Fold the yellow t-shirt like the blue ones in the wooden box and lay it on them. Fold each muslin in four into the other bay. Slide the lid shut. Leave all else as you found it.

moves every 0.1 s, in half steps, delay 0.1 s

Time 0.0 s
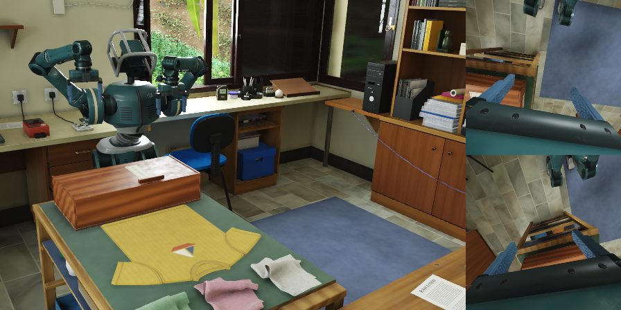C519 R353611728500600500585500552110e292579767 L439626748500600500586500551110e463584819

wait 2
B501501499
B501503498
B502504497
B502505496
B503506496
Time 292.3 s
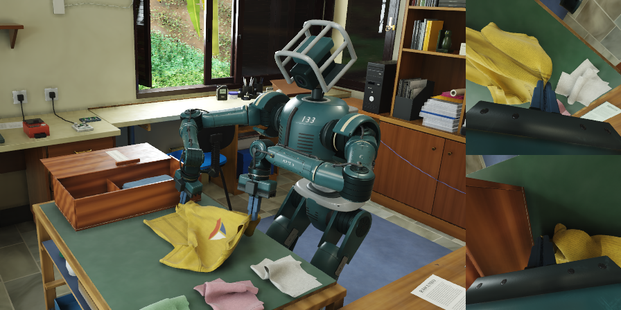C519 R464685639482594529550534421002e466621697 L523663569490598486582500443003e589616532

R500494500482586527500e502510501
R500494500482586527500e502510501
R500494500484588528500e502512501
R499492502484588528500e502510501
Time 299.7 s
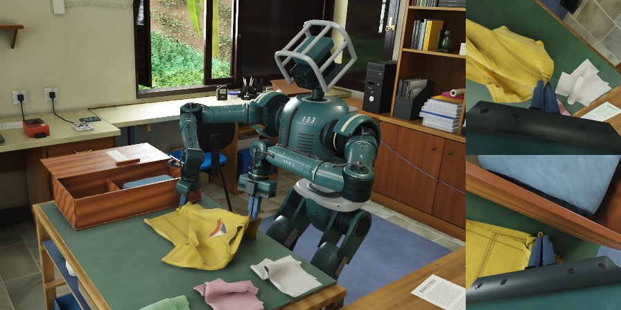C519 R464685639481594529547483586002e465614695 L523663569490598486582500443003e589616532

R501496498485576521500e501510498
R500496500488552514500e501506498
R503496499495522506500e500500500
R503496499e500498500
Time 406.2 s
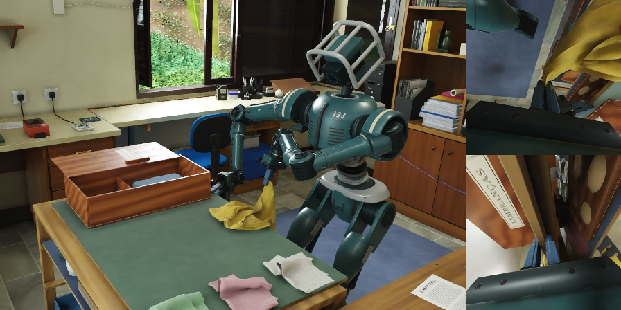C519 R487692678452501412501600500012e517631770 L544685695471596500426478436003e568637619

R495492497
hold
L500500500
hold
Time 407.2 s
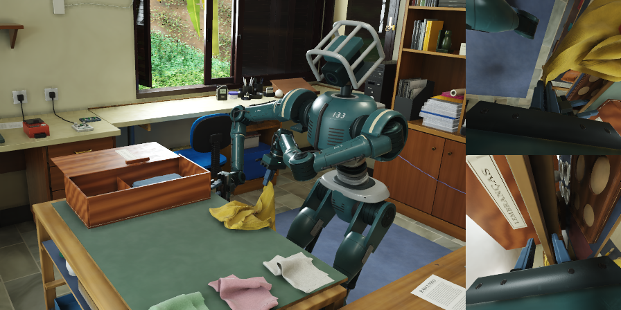C519 R486691678449500414500600500034e517631770 L543685694472596501426478436003e568637619

R515502532 L504490493501500498500
R521504551 L505484491502498496500
R524502559500498500500 L505480487503498495500
R519502556501498498500 L504478484503496495500
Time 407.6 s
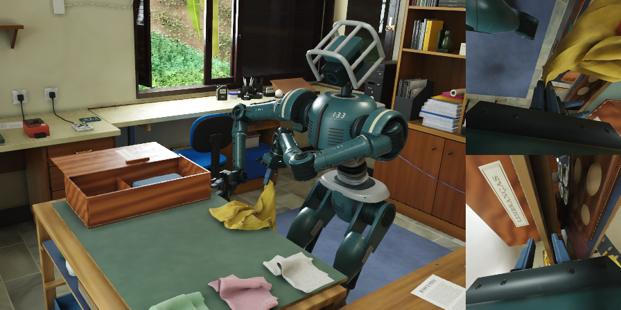C519 R489692684449500414500600500034e519629773 L544683693473596501426480436003e568636618

R505500547504500497500 L504478484503496495500
R494498542506502496500 L505478487503494495500
R490494538510502494500 L503480486502494496500
R486490536516502490500 L503480486502494496500
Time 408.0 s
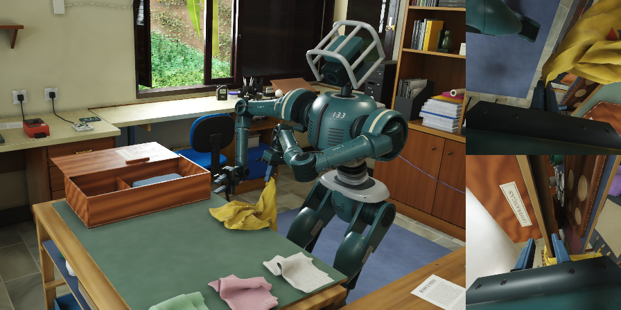C519 R491692696448504414502600504034e523622779 L545678689477597503428485432003e568635614

R485488535520504488500 L503480486504494497500
R486486533522506487500 L503482486504492497500e499490488
R486484531526506484500 L502482487502490496500e496482485
R486482529527506482500 L501482489502490496500e496478487
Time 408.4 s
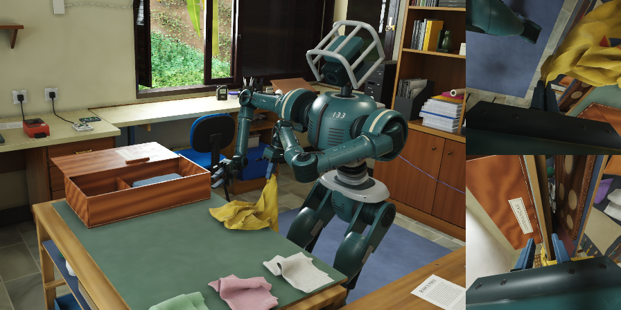C519 R488689703447519417510598516034e528613784 L545674686478598503431487429003e568634611

R486480529528506480500 L502484487504492497500e498480486
R486478524530508480500e548454524 L502484487503492499500e498480486
R487478522530508480500e546462519 L502482487503490499500e499478484
R491480518525508481500e530466511 L501484489502490496500e497480487
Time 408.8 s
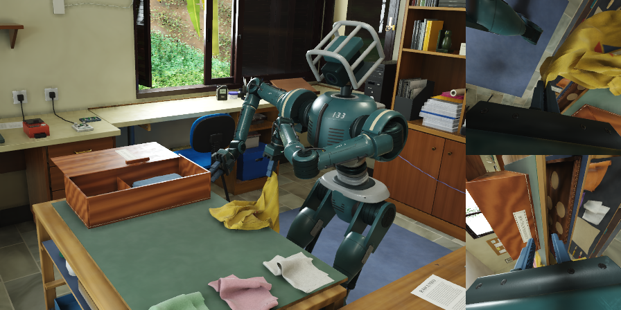C519 R485684709448547428527588538034e539600790 L546670684480598504436490424003e568629608

R494484517522508482500e509458496 L501486489502490496500e499482488
R496484512522506484500 L501488489501492498500e500488491
R496482507519506485500 L501486489503492499500e502490487
R496482503516506486500 L501486489503492499500
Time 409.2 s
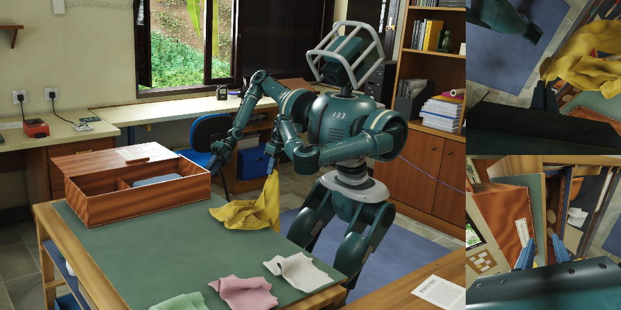C519 R484681712452562439539578549034e540592789 L546667682481598504440492420003e567626606

R496478503519508485500 L502484487503490499500
R498474499520508483500 L503482486503488499500e502486487
R499468493519508480500 L503480481503486499500e502476483
R501464489520510479500 L502480483504486497500e503474481
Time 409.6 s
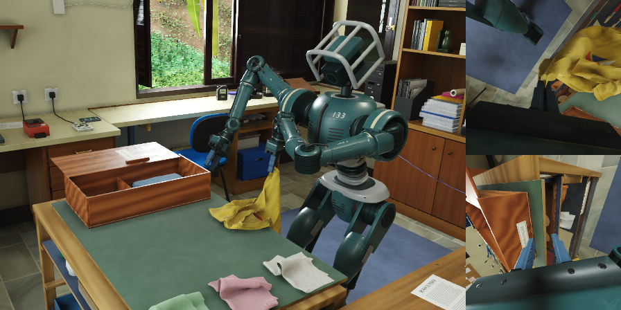C519 R483675712458577452551563558034e532569771 L547664678482598504448494415003e568623602

R502460487520510479500 L504480484504484497500e503478486
R503458486518512478500 L505480482504484497500
R504456484516512477500e517440421 L503480481503484499500
R505456480514512476500e522466464 L503478481503484499500e505482482
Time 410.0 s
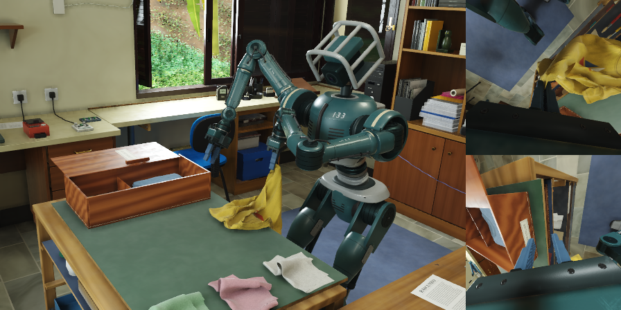C519 R484667710469589467565545561034e532552750 L547659675483598505457497410003e569619598

R504454484515514474500e520486496 L503478481503482499500e505468480
R500456487514516476500e512494506 L503480481501482498500e507470481
R502460483511516479500e504500504 L504480479501482498500e506480483
R505464480508516479500e500502504 L504480479503480499500
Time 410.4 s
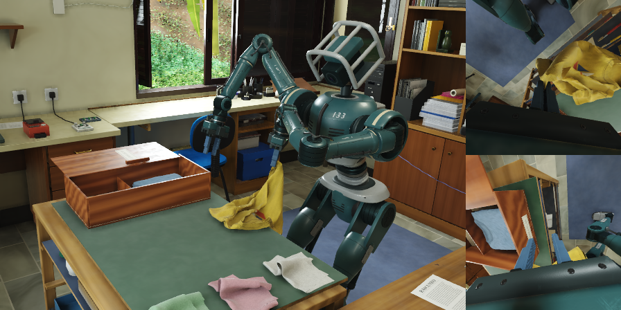C519 R485657706483597481578525558034e535550750 L548655670483598504470499405003e570614595

R507466477505516482500e496506507 L504478479503480499500
R507472477501518485500e493508510 L502478479500480500500e507480486
R508476475498518486500e491510509 L502480479500480500500e508462484
R510478471498518486500e488512510 L502480479500480500500e511462483
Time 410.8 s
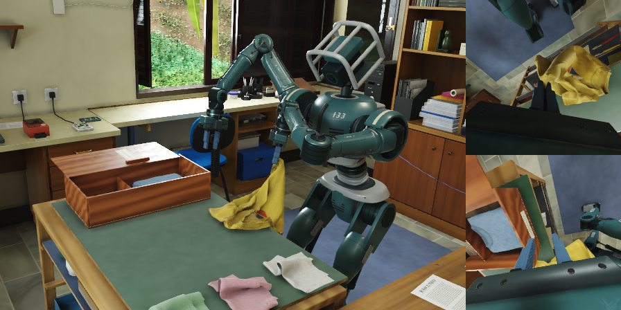C519 R486651702492599485586515549034e535550751 L548651666483598503482500402003e571612592

R513480466496520487500e488514510 L502478479500480500500e510474485
R515480461493520487503e488514510 L502478479500480500500
R518480455489522486500e487516509 L503480477500480500500e512478486
R518482451487524487504e486516511 L502480474500480500500e515462483
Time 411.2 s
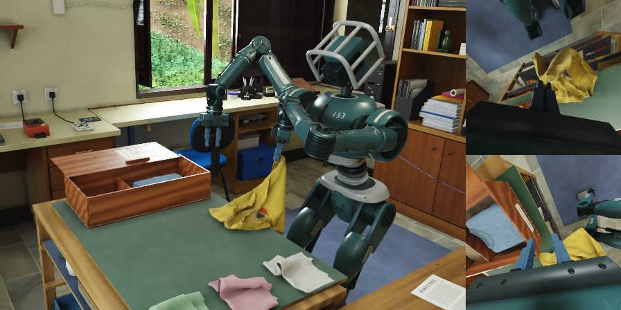C519 R489646695499599483593507536034e532553753 L549646662482598501497500400003e574605589

R520484447486524488500e485518512 L502478474500478500500e515462483
R523486445485526490500e484522514 L503478477500478500500e514474485
R523488445484526492500e486522515 L501480476500480500500
R522488448482524495500e490516511 L502482479501480498500
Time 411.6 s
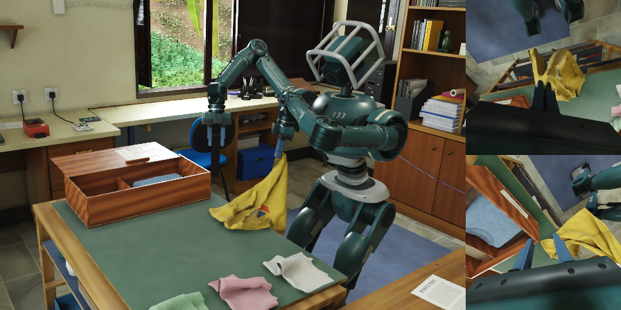C519 R494642682503596472599501515038e528558756 L549641656482598497515500401003e577598584

R518492455486520497500e493510505 L501484480500484500500
R513494466489514499500e495506502 L501488485498488499500
R508496479492508498500 L500494491498492499500
R504498493 L499498497500496500500
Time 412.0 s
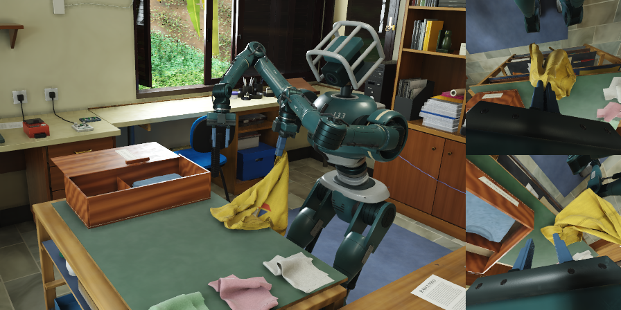C519 R497641674501593464600500502038e527559756 L550638652483598496525500403003e579597583

R501500498
hold
hold
hold
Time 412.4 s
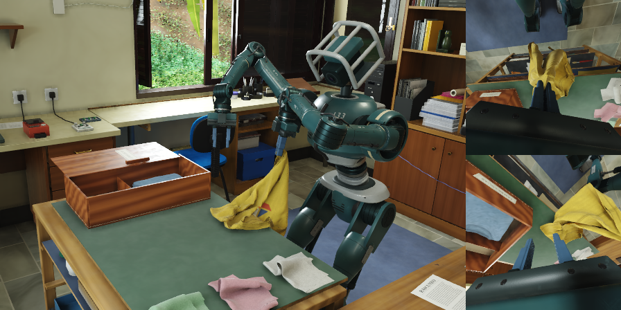C519 R497641673501593462600499501038e527559756 L549638652483598495526500404003e579596583

hold
L502498501
hold
hold
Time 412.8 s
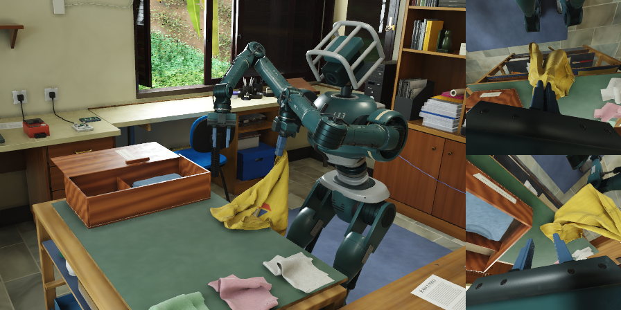C519 R497641673501593462600499501038e527559756 L550638652483598495526500404003e579596583

hold
hold
hold
hold
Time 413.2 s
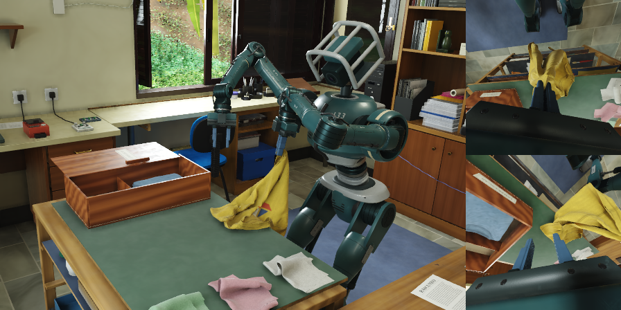C519 R497641673501593462600499501038e527559756 L550638652483598495526500404003e579596583

hold
hold
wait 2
Re487524516
Re475548532
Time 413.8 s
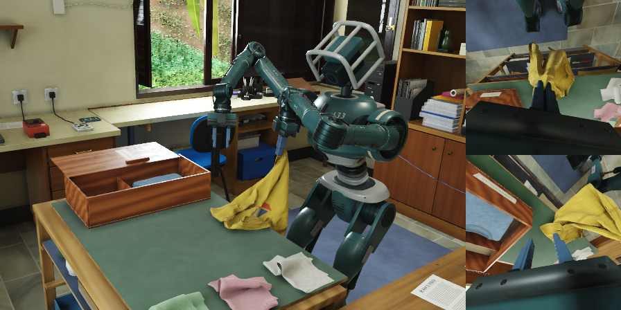C519 R497641673501593463600500501038e527559756 L550638652483598495526500404003e579596583

R500502500e469560534
Re471562530
Re474564525
R502500501e476562521
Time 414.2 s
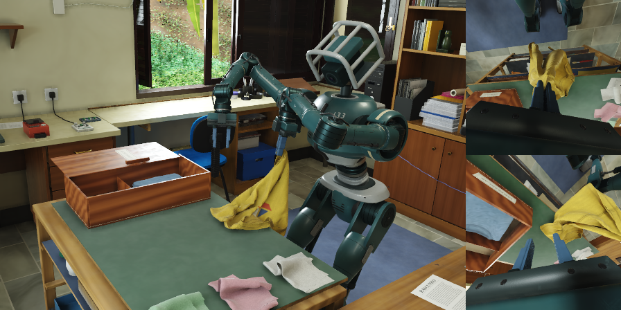C519 R497641673501593463600500501038e520574764 L550638652483598495526500404003e579596583

Re477560515 L500500500
Re479556510
Re483552507
Re485546504
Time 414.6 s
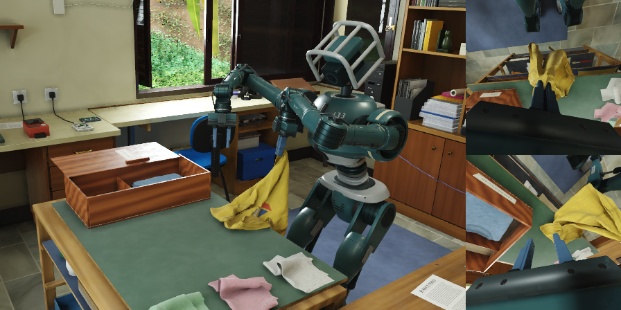C519 R497641673500593463600500501038e516587767 L550638652483598495526500404003e579596583

Re487540503
Re488538501
R500502500e489536499
Re491534500
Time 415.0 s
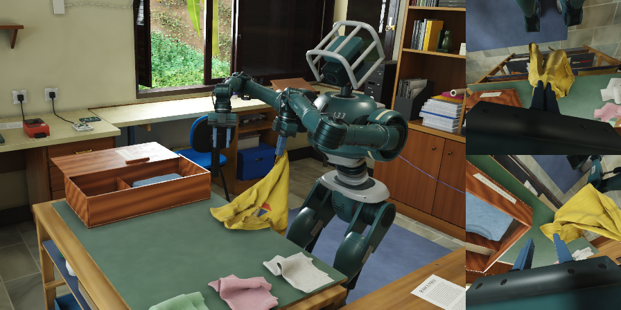C519 R497640673500593462600500501038e514593767 L550638652483598495526500404003e579596583

Re492530498
R500500500501502498500e492528498
Re493524496
R500500500500500500500
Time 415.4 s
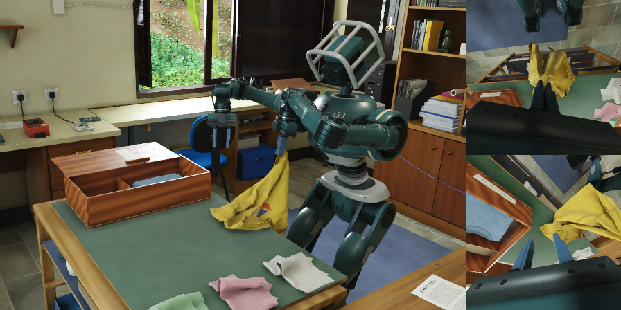C519 R497641673501593463600499500038e511601767 L550638652483598495526500404003e579596583

hold
hold
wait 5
R496500503500502500500
R495500506500504500500
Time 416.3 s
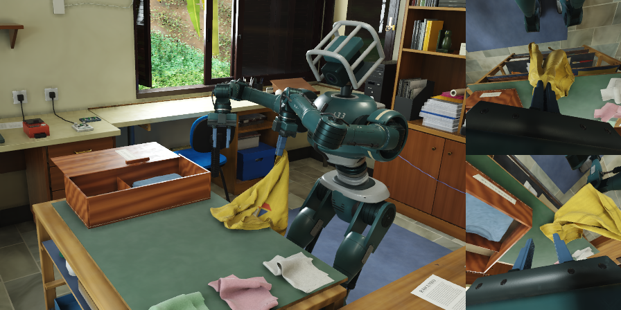C519 R497641673500593463600500500038e511601767 L550638652483598495526500404003e579596583

R493498510502506501500
R491498513502506501500e507494508
R487498516502508501500e510492512
R485496517500510500500e510498512
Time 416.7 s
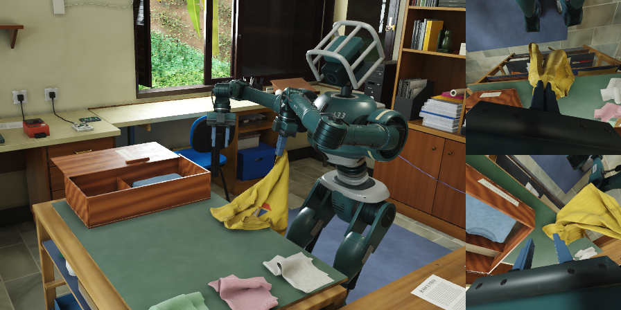C519 R496640675499593464600500497038e512601768 L550638652483598495526500404003e579596583

R483498521500512500500e512498513
R482498522502514501500e512496515
R480496526502514501500e512500515
R481496529500516500500e514504516
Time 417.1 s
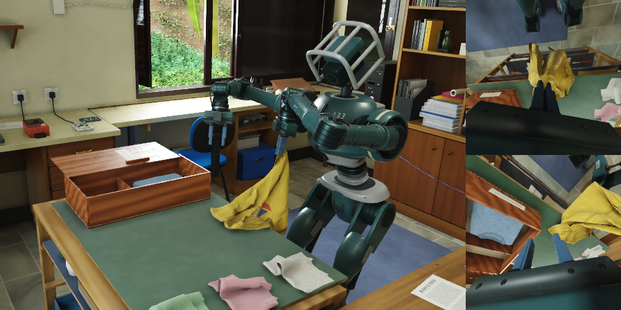C519 R492640680494593464599501487038e515600772 L550638652483598495526500404003e579596583

R480498530500518500500e517502520
R480498530500518500500e517504520
R480500530498518499500e518504518
R482502531497520496500e518508518
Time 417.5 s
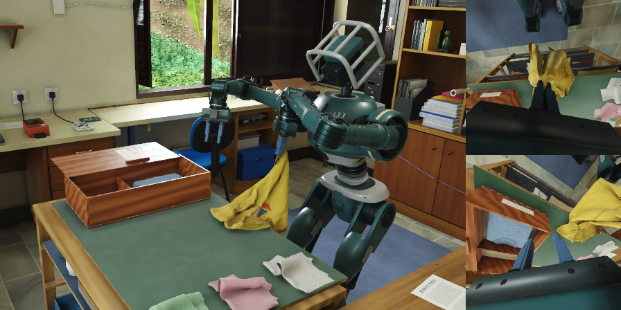C519 R488639686491593465597501476038e518601775 L550638652483598495526500404003e579596583

R483502529497520496500e516514517
R485504530497520496500e516520517
R486504527496518496500e515522514
R488506523494518495500e514526512
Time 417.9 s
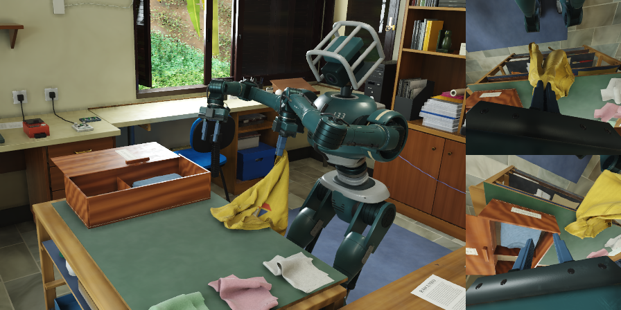C519 R484640693487593464592497460038e523605780 L550638652483598495526500404003e579596583

R488510519493518492500
R491512513493518492500
R494514508493516492500e504530504 Le498500499
R495514502493514492500e502534501 Le499500502
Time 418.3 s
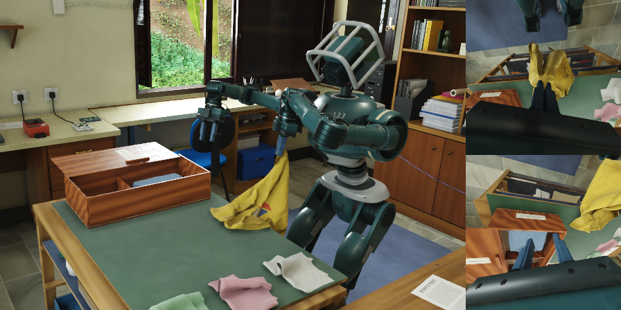C519 R482641696487592462586491450038e524610781 L550638652483598495526500404003e579596583

R496512494491514491500e497538496
R500514487492510489500e496536496
R503514481492508489500e490530488
R502512474491506491500e488530485
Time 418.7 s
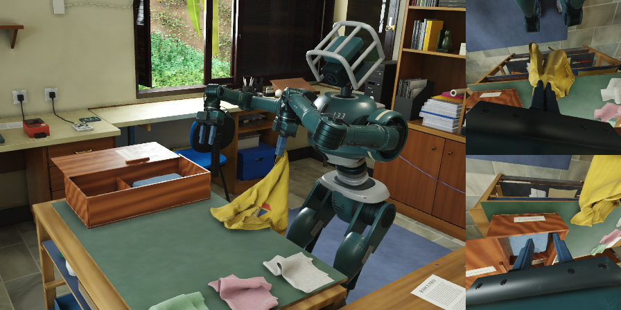C519 R481644696490590458580482442038e524617781 L550638652483598495526500404003e579596583

R505512469493504492500e485532481
R505508464495502493500e480528477
R507504459495502493500e475520470
R509502455496500494500e475520470
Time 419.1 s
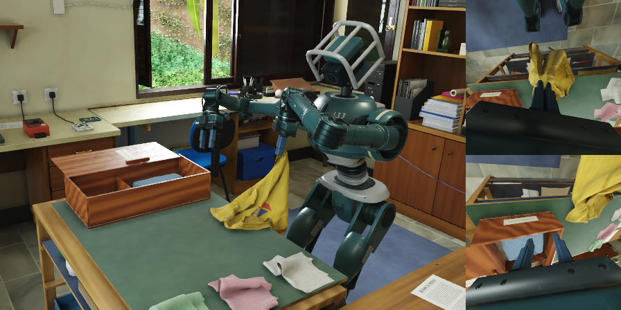C519 R482647688494588453576473441038e519625775 L550638652483598495526500404003e579596583

R511500452498498495500e472514466
R511498452500496496500e471506465
R513494453501496498500e471498465
R513492453503496499500e470494462
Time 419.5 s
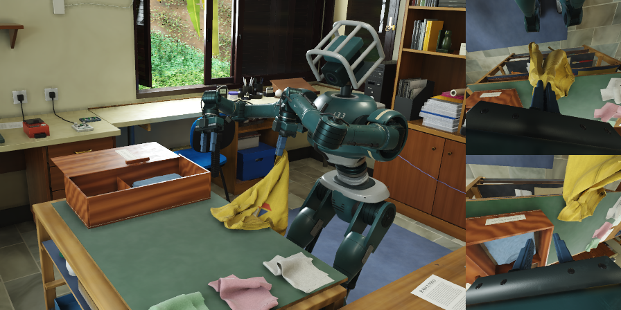C519 R484647678498588452576470442038e513626767 L550638652483598495526500404003e579596583

R514490454502494501500e473494464
R513490457504494502500e475490465
R511488461504496504500e475480465
R510486462506496505500e475474465
